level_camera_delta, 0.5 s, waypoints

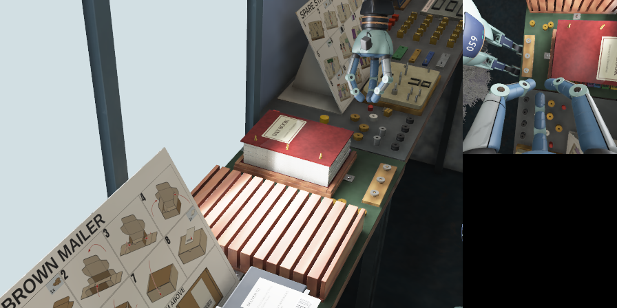R 317 724 1312, -6 89 -45, -62 32 72, 19, tips 0 -17 146, 15 9 146, -15 9 146. Base. Camera 894, 0 56 83, 100 0 0

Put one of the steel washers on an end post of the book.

R527519465537465504501t500499500i500501500m500500500
